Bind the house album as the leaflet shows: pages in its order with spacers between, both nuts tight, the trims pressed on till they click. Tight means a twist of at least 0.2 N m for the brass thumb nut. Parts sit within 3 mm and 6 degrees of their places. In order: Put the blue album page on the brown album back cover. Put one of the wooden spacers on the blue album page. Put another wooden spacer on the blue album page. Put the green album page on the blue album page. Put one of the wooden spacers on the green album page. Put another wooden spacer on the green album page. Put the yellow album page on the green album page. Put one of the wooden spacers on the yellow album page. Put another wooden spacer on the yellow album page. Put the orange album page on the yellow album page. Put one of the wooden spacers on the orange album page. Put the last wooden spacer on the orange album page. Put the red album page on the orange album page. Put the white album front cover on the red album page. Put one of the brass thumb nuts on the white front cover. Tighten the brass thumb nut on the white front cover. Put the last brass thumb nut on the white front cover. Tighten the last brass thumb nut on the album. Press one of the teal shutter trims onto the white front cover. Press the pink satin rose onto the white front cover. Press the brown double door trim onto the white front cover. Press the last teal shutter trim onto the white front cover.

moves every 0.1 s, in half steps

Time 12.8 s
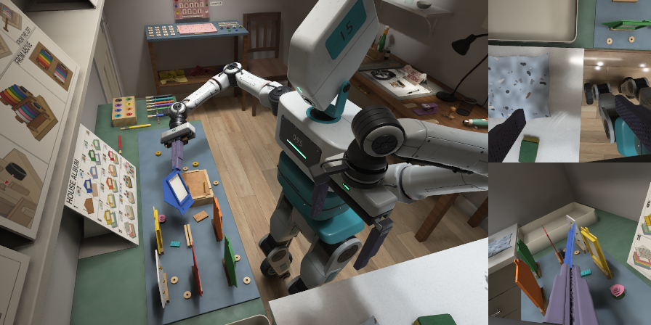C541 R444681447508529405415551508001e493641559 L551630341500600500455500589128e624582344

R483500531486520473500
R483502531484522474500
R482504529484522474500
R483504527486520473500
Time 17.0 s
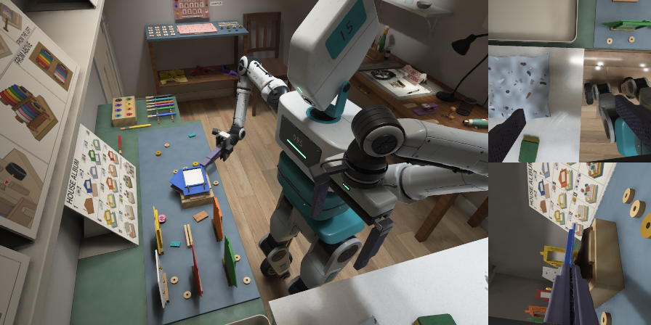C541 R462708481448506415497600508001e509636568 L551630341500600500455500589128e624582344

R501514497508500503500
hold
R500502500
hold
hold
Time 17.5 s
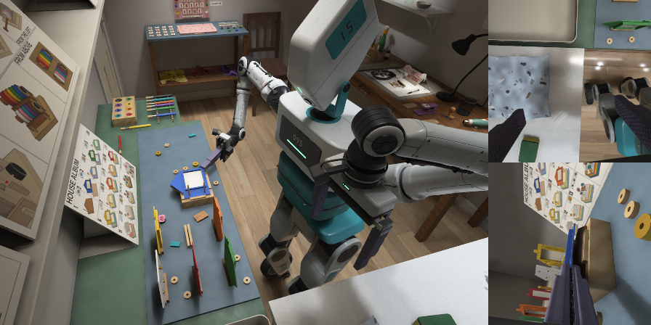C541 R462710481448508415496599512001e509637568 L551630341500600500455500589128e624582344

R500500500500500500510
hold
hold
hold
hold
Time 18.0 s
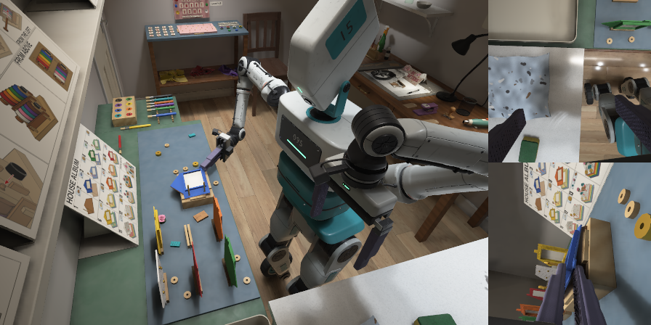C541 R462710481448508415496599512011e509636568 L551630341500600500455500589128e623582344

R500500504
R502500510
R502500519
R501500523
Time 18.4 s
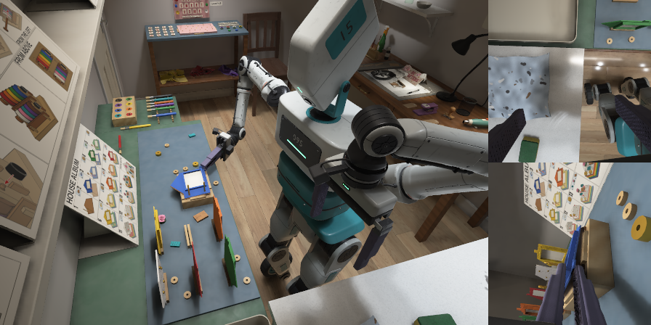C541 R462710483448508415496599512011e510636568 L551630341500600500455500589128e623582344

R502500519502500499500
R501498513
R501498506
R499500503
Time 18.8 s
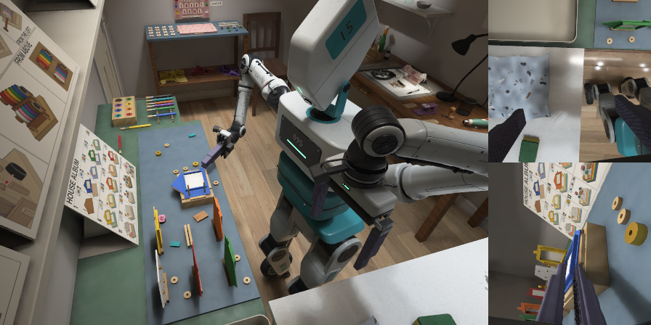C541 R463710486448509415496599513011e511634569 L551630341500600500455500589128e624582344

hold
hold
R499496498
R500490496
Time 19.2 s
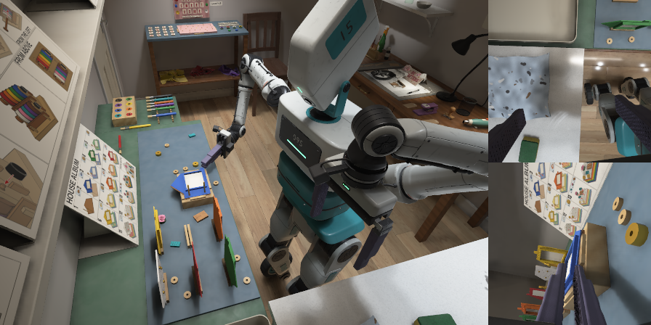C541 R462709486448509415496599512011e511634569 L551630341500600500455500589128e623582344

R500490489
R500494480
R500496476
R502496469
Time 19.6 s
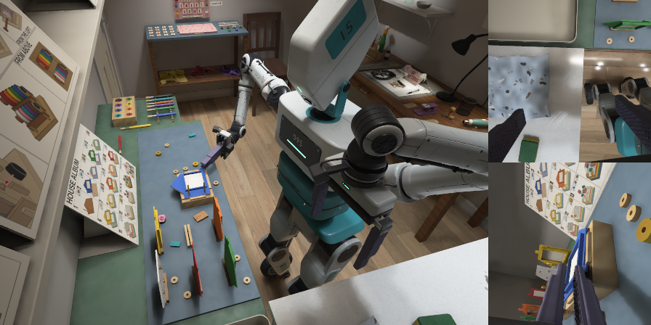C541 R462708482448509415496599513011e512634569 L551630341500600500455500589128e623582344

R496500480
R495502489
R497502493
R497500493
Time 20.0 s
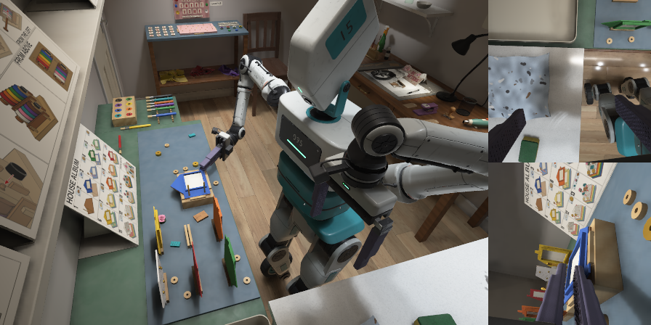C541 R461708480448509415496599513012e510635569 L551630341500600500455500589128e623582344

hold
R500500496
R504500500
R506500504
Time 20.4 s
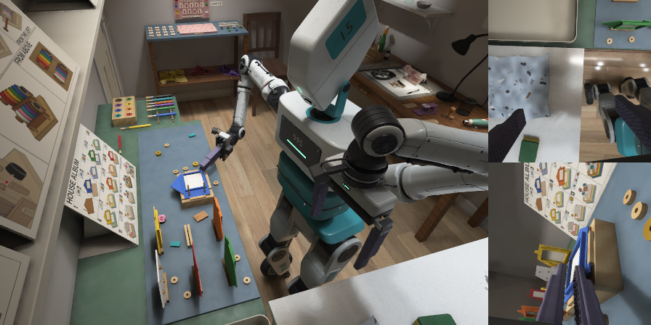C541 R462708480448509415496599513011e510635569 L551630341500600500455500589128e624582344

R508500508
R507500512
R504500509
hold
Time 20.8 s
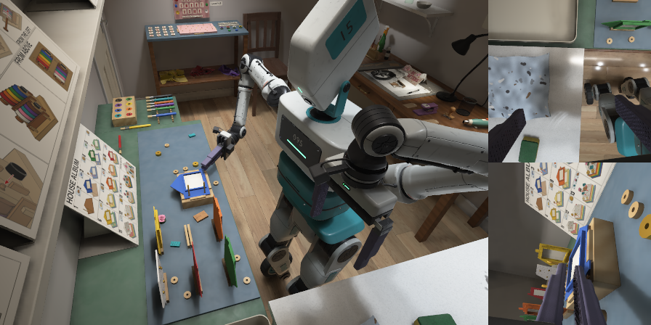C541 R463708482448509415496599513011e511634569 L551630341500600500455500589128e624582344

hold
hold
R500490500500500500524
R497478499
R483470496503498501500
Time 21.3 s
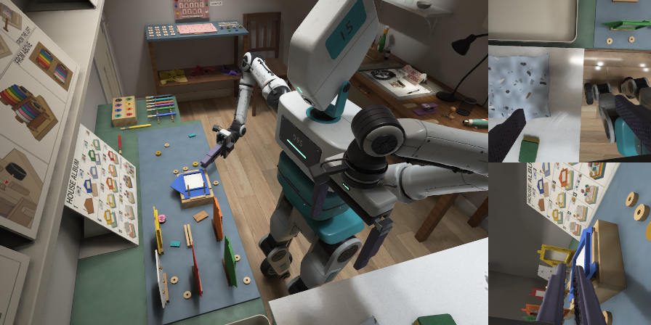C541 R462705482448509415496599513017e513633569 L551630341500600500455500589128e623582344

R466466491505496502500
R440474487510492502500
R419486485514488503500
R413498490519484503500
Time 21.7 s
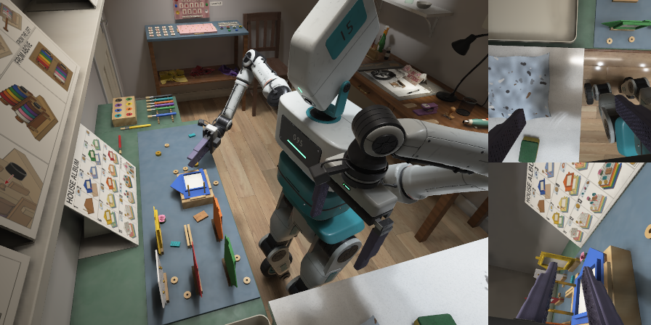C541 R448700479455516412493598521035e514631570 L551630341500600500455500589128e624582344

R417504499522482506500
R426508510525482507500
R438510518527482506500
R452510525528480505500
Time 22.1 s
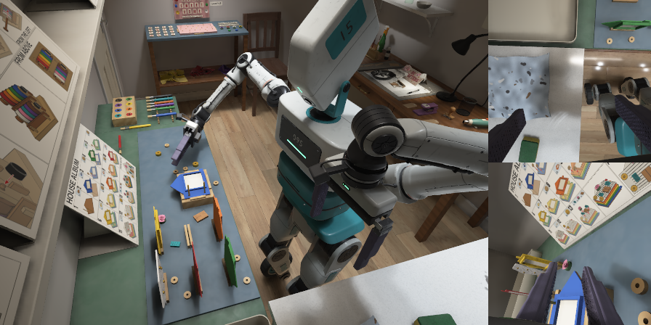C541 R432702481467531411484591538035e508634567 L551630341500600500455500589128e624582344

R463510531528480505500
R469512535528480505500
R476512536529478507500
R481512541529478507500
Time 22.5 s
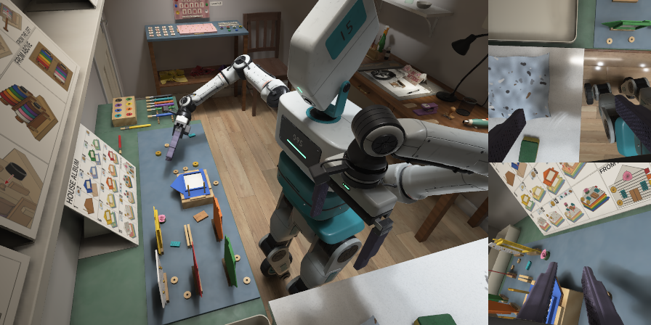C541 R426704489480549415472580553035e504636566 L551630341500600500455500589128e624582344

R486512543528478505500
R488512542528480505500
R488512542529480507500
R489512544529478507500
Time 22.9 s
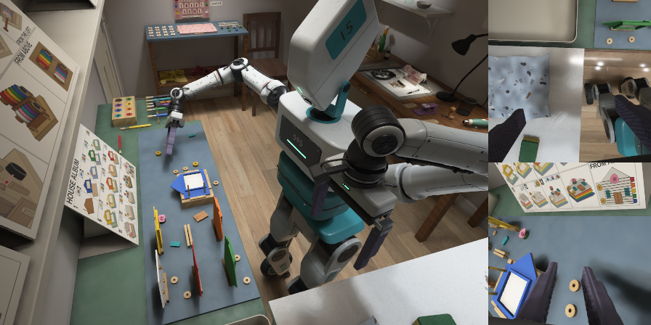C541 R423707499490566425459566563035e500638564 L551630341500600500455500589128e624582344

R489512544528478505500
R486510543528478505500
R486512543529478507500
R488512542529478507500
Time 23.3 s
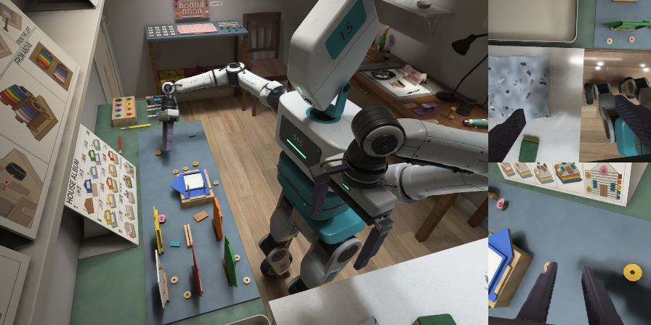C541 R420709509498580440445549568035e495642561 L551630341500600500455500589128e624582344

R489510544528480505500
R489510544528480505500
R489510544528478505500
R488512542529478507500
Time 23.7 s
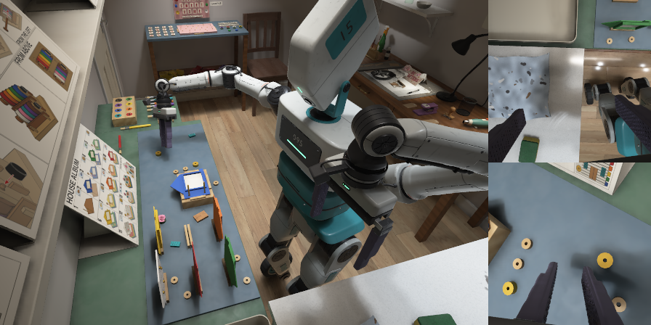C541 R417711519503591459432532566035e490644557 L551630341500600500455500589128e624582344

R488512542529478507500
R488512542528478505500
R489510544528480505500
R489510544529480507500
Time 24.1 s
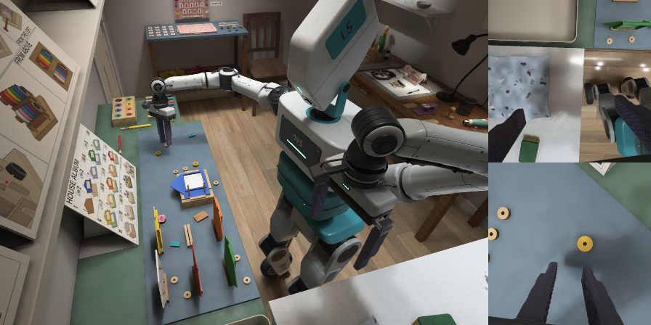C541 R415714528503598480421514559035e487645554 L551630341500600500455500589128e624582344

R488510542527478508500
R490514537524480505500
R490516533521484504500
R494514522514490503500
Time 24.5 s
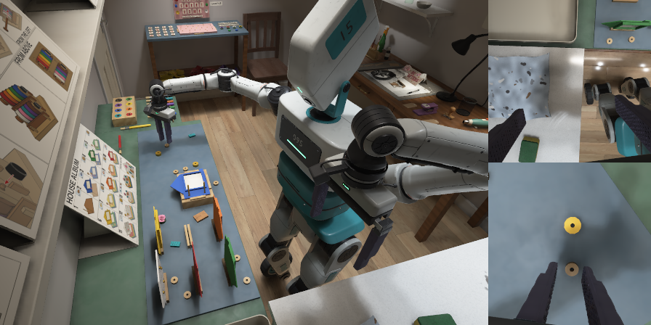C541 R412717536501600498413502549035e486645553 L551630341500600500455500589128e624582344

R498512510507494501500
R499508503
hold
hold
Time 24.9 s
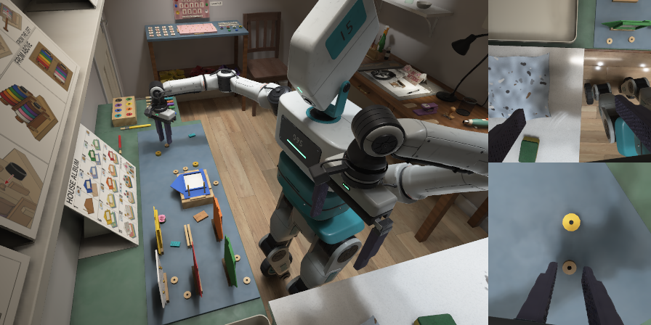C541 R412718537501600499412501547035e485646552 L551630341500600500455500589128e624582344

R501506502501500502500
R501514502
R501522502
R500528500
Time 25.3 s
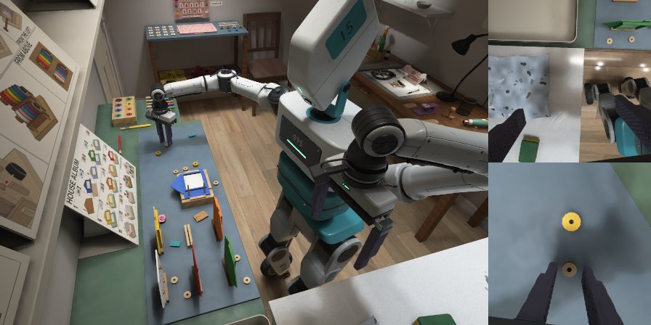C541 R412722537500600500412500547035e486646552 L551630341500600500455500589128e624582344

R501526502502502499500
R500516500
R499506498501500502500
R500502500
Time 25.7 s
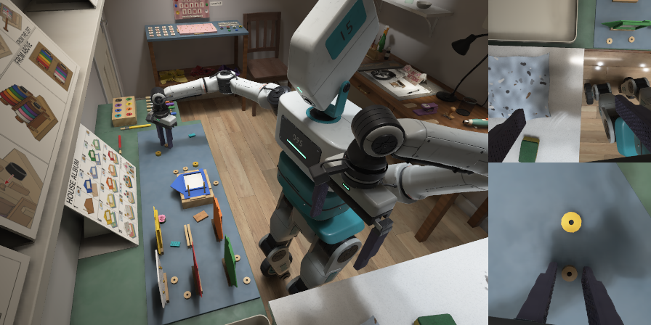C541 R412725537500600501412499548035e485647552 L551630341500600500455500589128e624582344

hold
hold
R500500500500500500464
hold
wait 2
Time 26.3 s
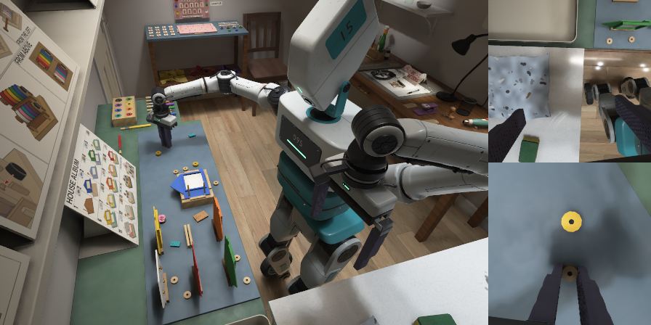C541 R412725537499600501412499548021e486647552 L551630341500600500455500589128e624582344

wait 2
R500498500
R503492497
R506482489500498500500
R513472468500494500500
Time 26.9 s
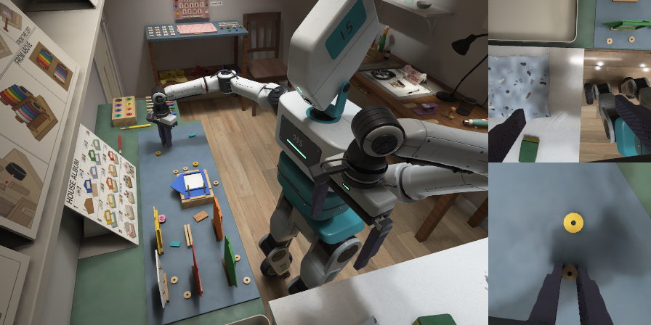C541 R413723536499600501412499547021e486647553 L551630341500600500455500589128e623582344

R523464447500490500500
R531464430499488498500
R537468419499488498500
R539470414499486498500
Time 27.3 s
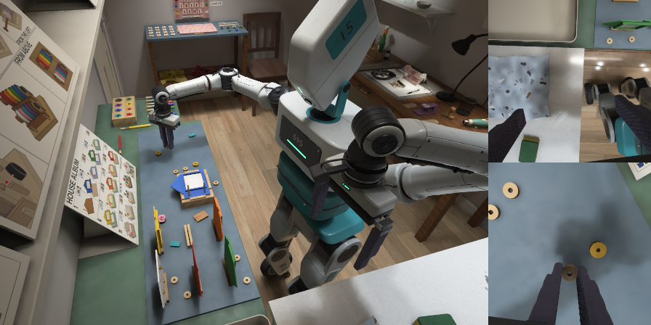C541 R419716522499600501408499540021e487645554 L551630341500600500455500589128e623582344

R538472412497486499500e491492493
R538474412497486499500
R541474413499486498500
R541474413499484498500
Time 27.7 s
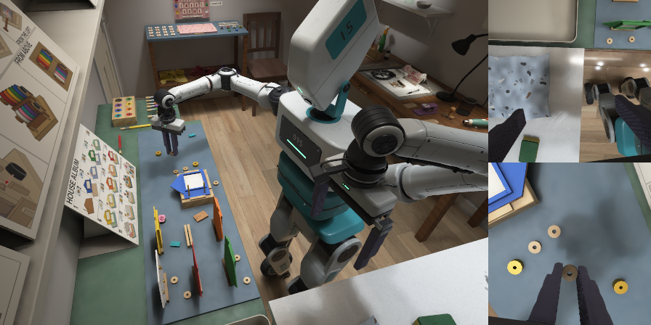C541 R428709502499600501404499529021e485644552 L551630341500600500455500589128e623581344

R538474412499484498500
R538474412499486498500
R538474412499486498500
R539474414500486500500
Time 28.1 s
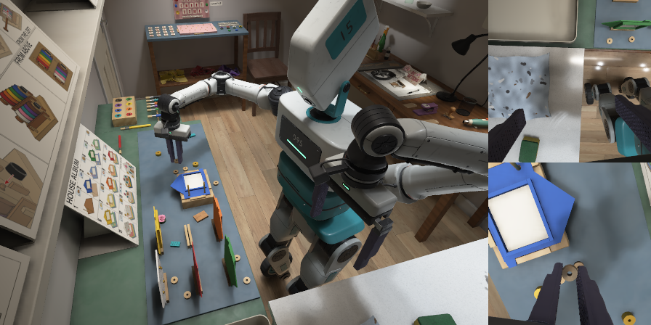C541 R437703483499600500402499518021e478646544 L551630341500600500455500589128e623581344

R539474414500486500500
R539474414499486498500
R539476414499486498500
R536478412500484500500
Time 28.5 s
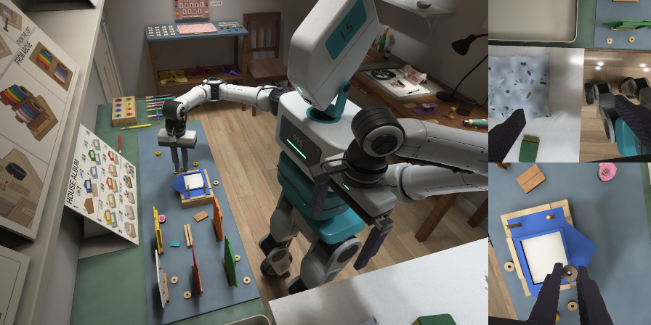C541 R446698463500600501400499507021e470647532 L551630341500600500455500589128e623581344

R535480415498486501500e469482439
R532492432498490501500e478474455
R523502451499492498500
R512508473499494498500
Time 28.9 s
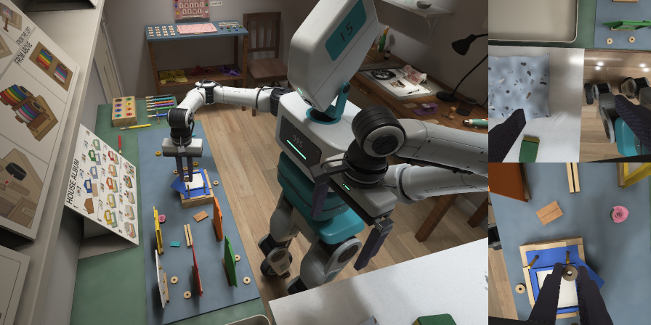C541 R452695448499600501400499498021e465644520 L551630341500600500455500589128e623582345

R503510492
hold
hold
R500500500
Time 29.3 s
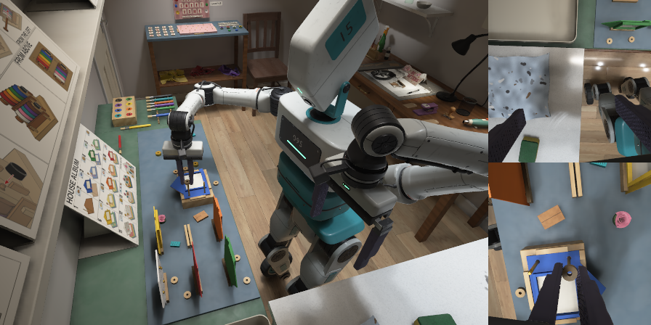C541 R453697447499600500400499497021e465644519 L551630341500600500455500589128e623582345

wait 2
R500502500
R500506500
R502512499
R502514499
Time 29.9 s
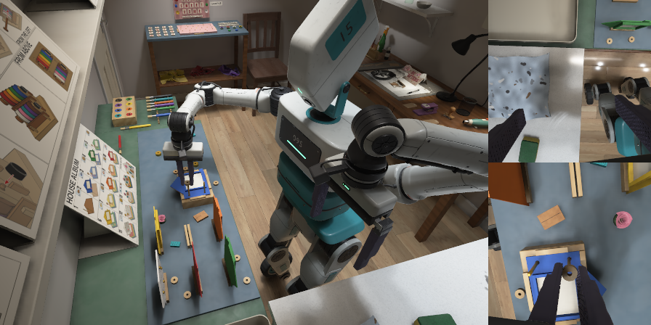C541 R453698447499600500400499497021e465645519 L551630341500600500455500589128e623582345

R500514500
R500512500
R500508500
R500508500
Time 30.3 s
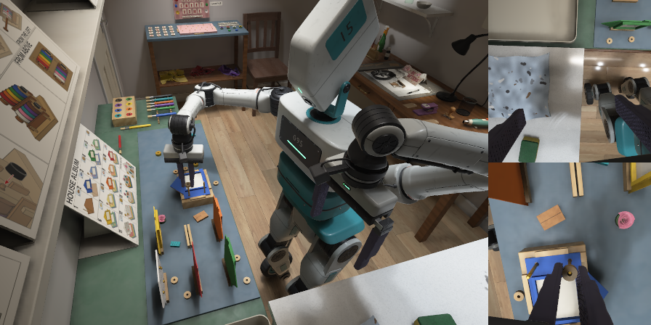C541 R453700447499600500400499497021e465646520 L551630341500600500455500589128e623582345

hold
R500500500
hold
hold
R500508500
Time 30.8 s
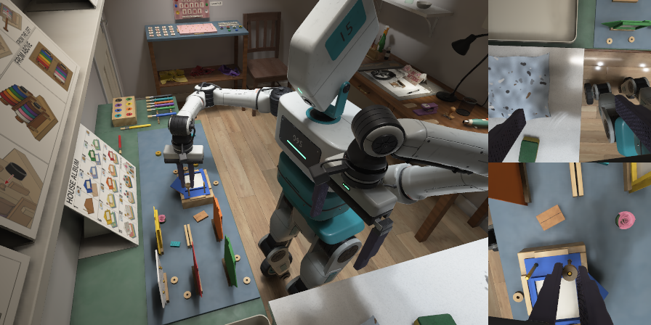C541 R453701447499600500400499497021e465646520 L551630341500600500455500589128e623582345

R500518500
R500534500
R500544500
R500544500
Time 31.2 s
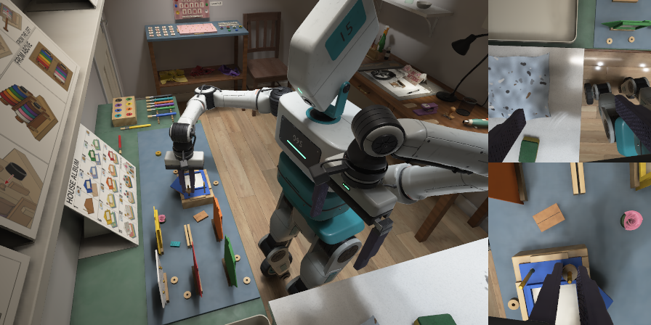C541 R453709447499600500400499497021e465649520 L551630341500600500455500589128e623582345

R500536500
R500524500
R500512500
hold
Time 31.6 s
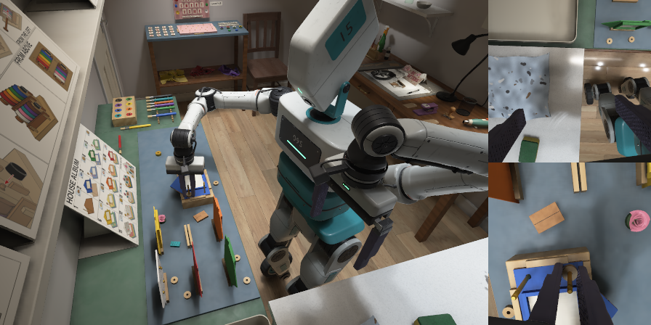C541 R453713447499600500400499497021e466651520 L551630341500600500455500589128e623582345

hold
R500500500500500500515
hold
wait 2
R500498500
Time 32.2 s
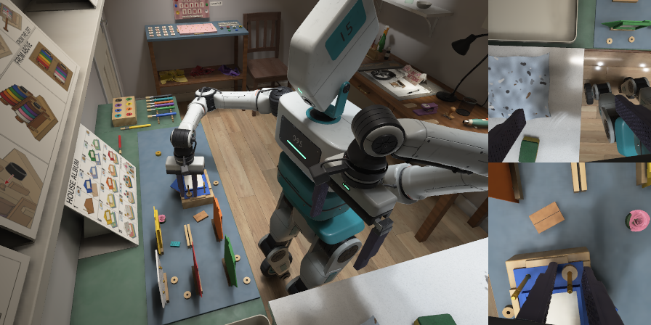C541 R453713447499600500400499497036e466651521 L551630341500600500455500589128e623582345

R500490500
R500478500
R501456502
R498436505500502500500
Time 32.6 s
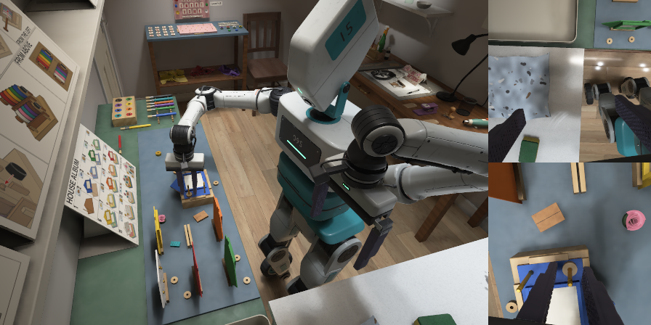C541 R453708447499600500400499497036e466649521 L551630341500600500455500589128e623582345

R491430519500508500500
R483438536500512500500
R472464556500518500500
R465494570502524499500
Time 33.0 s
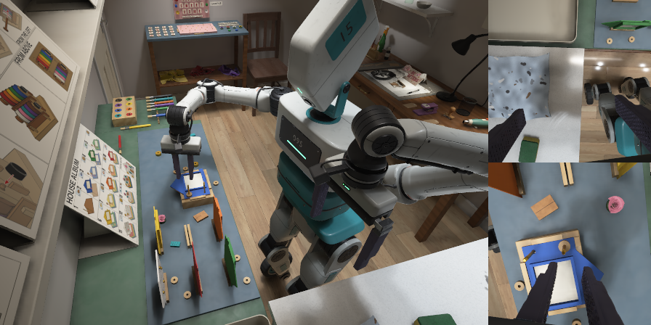C541 R449695455499600500400499506036e467644526 L551630341500600500455500589128e623582345

R462518578502528499500
R460530580500528500500
R460534580500528500500
R460536580500526500500
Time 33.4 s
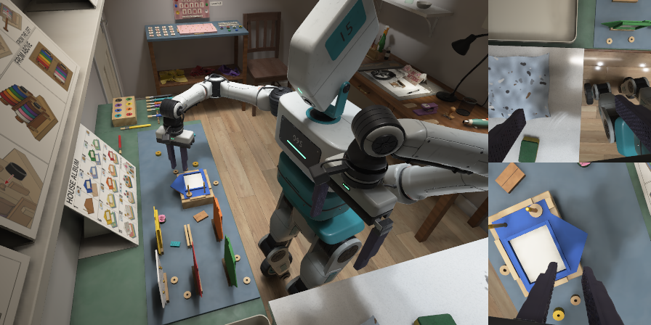C541 R441701472500600500404500528036e474645539 L551630341500600500455500589128e623582344

R462540578500526500500
R465544571500524500500
R472552556500520500500e518498523
R480556539501514502500
